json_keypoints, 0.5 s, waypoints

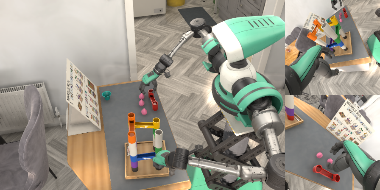R 410 -295 880, 1 1 -100, 100 1 1, 38, tips 15 20 124, 23 73 125, 6 74 125, -10 41 66, -21 39 59. L 454 283 935, 1 0 -100, -34 94 0, 46, tips 15 -16 124, 24 -77 125, 7 -77 125, -10 -40 66, -22 -39 60. Base. Camera 647 967 1942, -12 -76 -64, -98 19 -4
{"right": {"points": [409.5, -295.7, 1000.4, 381.2, -295.3, 880.2, 439.4, -294.9, 880.6], "thumb": [15.3, 20.2, 124.3], "index": [23.5, 73.0, 125.1], "middle": [6.3, 73.6, 125.3], "ring": [-9.7, 40.6, 65.8], "little": [-21.4, 39.0, 59.3]}, "left": {"points": [453.8, 283.2, 1054.7, 443.0, 314.6, 934.7, 465.8, 252.3, 934.7], "thumb": [14.9, -16.0, 124.1], "index": [23.8, -77.4, 125.1], "middle": [6.7, -77.3, 125.0], "ring": [-9.9, -40.4, 65.9], "little": [-21.7, -39.2, 60.0]}, "base": [0.0, 0.0, 0.000]}

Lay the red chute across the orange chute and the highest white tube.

{"right": {"points": [375.4, -359.7, 942.6, 346.6, -360.3, 822.5, 404.5, -359.8, 822.6], "thumb": [15.4, 20.0, 124.3], "index": [23.5, 73.2, 125.1], "middle": [6.3, 73.0, 124.7], "ring": [-9.8, 40.6, 65.9], "little": [-21.1, 39.0, 59.3]}, "left": {"points": [454.1, 283.0, 1055.0, 443.2, 314.8, 935.1, 466.0, 252.3, 934.9], "thumb": [14.7, -16.2, 124.2], "index": [23.7, -76.8, 125.1], "middle": [6.6, -76.8, 125.0], "ring": [-9.9, -40.4, 65.4], "little": [-21.5, -39.2, 59.5]}}
